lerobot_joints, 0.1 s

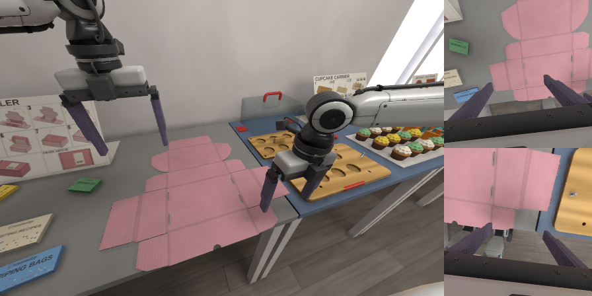R joints 138 64 -132 130 107 -79 56, 336 -268 76, 0 3 -100, 1 -100 -3, 128. L joints 124 17 -105 72 -58 97 -128, 500 91 230, 0 0 -100, 0 -100 0, 128. Torso joints 296. Base. Camera 154 -26 440, 77 -24 -60, -29 -96 0
{"right_j1.pos": 138.0, "right_j2.pos": 64.4, "right_j3.pos": -132.4, "right_j4.pos": 130.0, "right_j5.pos": 107.4, "right_j6.pos": -78.6, "right_j7.pos": 56.0, "right_grip.pos": 100, "left_j1.pos": 123.7, "left_j2.pos": 17.2, "left_j3.pos": -104.8, "left_j4.pos": 71.5, "left_j5.pos": -58.5, "left_j6.pos": 96.7, "left_j7.pos": -128.0, "left_grip.pos": 100, "t1.pos": 296.0, "forward.pos": 0.0, "left.pos": 0.0, "turn_left.pos": 0.0}

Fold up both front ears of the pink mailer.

{"right_j1.pos": 139.6, "right_j2.pos": 63.5, "right_j3.pos": -134.0, "right_j4.pos": 130.1, "right_j5.pos": 107.4, "right_j6.pos": -78.8, "right_j7.pos": 56.2, "right_grip.pos": 100, "left_j1.pos": 123.7, "left_j2.pos": 17.1, "left_j3.pos": -104.8, "left_j4.pos": 71.5, "left_j5.pos": -58.4, "left_j6.pos": 96.7, "left_j7.pos": -128.0, "left_grip.pos": 100, "t1.pos": 295.5, "forward.pos": 0.0, "left.pos": 0.0, "turn_left.pos": 0.0}
